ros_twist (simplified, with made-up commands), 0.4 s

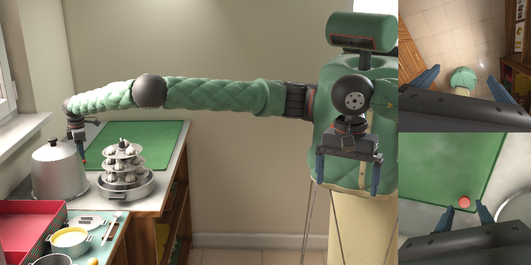R 421 -1029 57, 0 0 -100, 58 82 0, 50. L 685 132 323, 0 0 -100, 0 -100 0, 110. Base. Camera 1647 388 830, -77 -52 -36, -54 84 -5

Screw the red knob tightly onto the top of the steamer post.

right_twist: {linear: {x: 0.001, y: -0.003, z: -0.064}, angular: {x: 0.00, y: 0.00, z: 0.00}}
right_gripper: {position: 0.050}
left_twist: {linear: {x: 0.000, y: -0.001, z: 0.000}, angular: {x: 0.00, y: 0.00, z: 0.00}}
left_gripper: {position: 0.110}
cmd_vel: {linear: {x: 0.000, y: 0.000}, angular: {z: 0.000}}
